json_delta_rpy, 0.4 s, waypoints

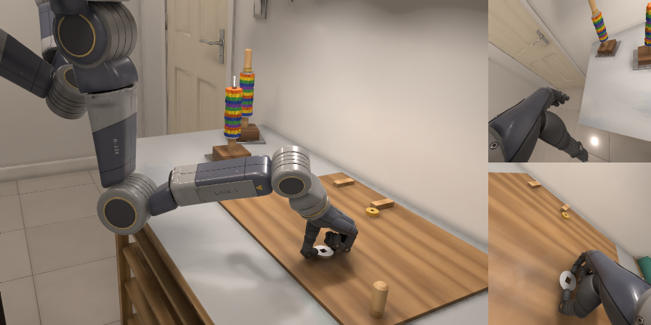R 264 -588 10, 3 3 -100, 77 -64 0, 20, tips 17 22 106, 17 70 108, 6 45 65, -10 42 58, -22 41 52. L 489 163 240, 0 0 -100, -100 0 0, 96, tips 15 12 123, 21 -106 124, 4 -106 125, -13 -107 122, -28 -104 102. Base. Camera -505 -727 501, 86 36 -37, 40 -91 5

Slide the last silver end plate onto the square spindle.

{"right": {"position": {"x": 0.6, "y": 0.5, "z": 26.1}, "grip": 0.17, "thumb": {"thumb_x": -0.2, "thumb_y": 1.9, "thumb_z": -0.9}, "index": {"index_x": 1.0, "index_y": -3.2, "index_z": -1.1}, "middle": {"middle_x": 0.0, "middle_y": -1.0, "middle_z": 2.0}, "ring": {"ring_x": 0.3, "ring_y": -0.3, "ring_z": 1.4}, "little": {"little_x": 0.0, "little_y": 0.0, "little_z": 1.5}}, "left": {"position": {"x": 0.1, "y": 0.0, "z": -0.1}, "rotation": {"roll": -0.1, "pitch": -0.1, "yaw": 0.0}}, "base": {"forward": -0.2, "left": -0.1, "turn_left": 0.0}}
